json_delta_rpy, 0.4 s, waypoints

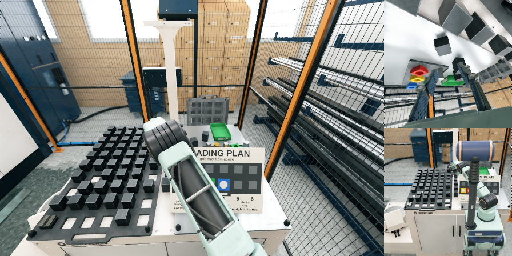R 736 148 117, 46 -48 -74, 72 70 -1, 57. Base. Camera 9 131 708, 84 -4 -54, -5 -100 0

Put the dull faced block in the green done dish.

{"arm": {"position": {"x": 1.6, "y": -0.8, "z": -77.0}, "rotation": {"roll": 0.4, "pitch": 0.0, "yaw": 0.5}}, "base": {"forward": 0.1, "left": 0.2, "turn_left": 0.0}}
